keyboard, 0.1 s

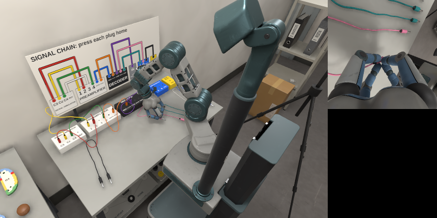R 24 896 865, 47 88 -11, 37 -31 -88, 9, tips 0 -18 156, 9 0 152, 0 10 152, -17 0 156. Base. Camera 965, 4 70 72, 100 -6 0

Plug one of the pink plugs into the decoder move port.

> a12 r8 w11 i3 e1 j6 x9 index 1 0 0
